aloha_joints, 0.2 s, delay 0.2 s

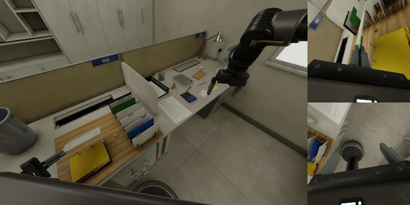R joints 125 28 -126 90 -72 31 147, 568 -285 429, 0 0 -100, 0 -100 0, 110. L joints -26 88 -81 110 80 16 4, 245 511 205, 89 -31 -33, -44 -42 -79, 4. Torso joints 831. Base. Camera 129 11 777, 69 8 -72, 12 -99 0
[-0.458, 1.539, -1.407, 1.920, 1.394, 0.277, 0.066, 0.03, 2.184, 0.489, -2.203, 1.577, -1.255, 0.532, 2.572, 1.00, 0.831, 0.000, 0.000, 0.000]

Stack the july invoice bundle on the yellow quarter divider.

[-0.777, 1.345, -1.099, 1.825, 1.454, 0.375, -0.162, 0.00, 2.189, 0.491, -2.202, 1.582, -1.257, 0.533, 2.574, 1.00, 0.829, 0.000, 0.000, -0.001]
